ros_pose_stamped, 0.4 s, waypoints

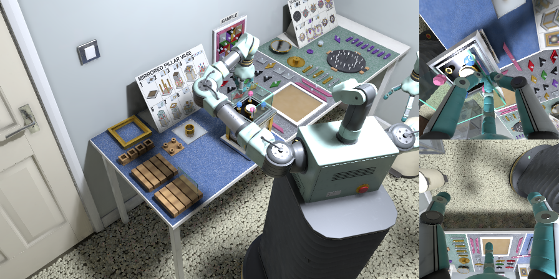R 304 -452 254, 0 0 -100, 0 100 0, 142, tips 0 -82 147, 71 41 147, -71 41 147. L 547 193 253, 5 2 -100, 82 57 5, 0, tips 0 10 147, 6 -4 146, -6 -4 145. Base. Camera -705 610 1329, 67 -15 -73, -21 -98 1
right_pose: {position: {x: 0.3036, y: -0.4517, z: 0.2542}, orientation: {x: 0.000, y: -1.000, z: 0.000, w: 0.001}}
right_gripper: {position: 0.1421}
right_thumb: {thumb_x: 0.0000, thumb_y: -0.0819, thumb_z: 0.1467}
right_index: {index_x: 0.0707, index_y: 0.0408, index_z: 0.1467}
right_middle: {middle_x: -0.0707, middle_y: 0.0408, middle_z: 0.1467}
left_pose: {position: {x: 0.5467, y: 0.1935, z: 0.2531}, orientation: {x: 0.466, y: 0.885, z: 0.021, w: 0.015}}
left_gripper: {position: 0.0004}
left_thumb: {thumb_x: 0.0000, thumb_y: 0.0095, thumb_z: 0.1467}
left_index: {index_x: 0.0065, index_y: -0.0041, index_z: 0.1464}
left_middle: {middle_x: -0.0062, middle_y: -0.0042, middle_z: 0.1452}
base: {forward: 0.0000, left: 0.0000, turn_left: 0.000}

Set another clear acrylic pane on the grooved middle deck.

right_pose: {position: {x: 0.3037, y: -0.4516, z: 0.2542}, orientation: {x: 0.000, y: -1.000, z: 0.000, w: 0.001}}
right_thumb: {thumb_x: 0.0000, thumb_y: -0.0818, thumb_z: 0.1467}
right_middle: {middle_x: -0.0707, middle_y: 0.0408, middle_z: 0.1468}
left_pose: {position: {x: 0.5466, y: 0.1935, z: 0.2526}, orientation: {x: 0.466, y: 0.885, z: 0.021, w: 0.014}}
left_gripper: {position: 0.0074}
left_thumb: {thumb_x: 0.0000, thumb_y: 0.0139, thumb_z: 0.1464}
left_index: {index_x: 0.0099, index_y: -0.0067, index_z: 0.1458}
left_middle: {middle_x: -0.0099, middle_y: -0.0067, middle_z: 0.1449}
base: {forward: 0.0000, left: -0.0001, turn_left: 0.000}
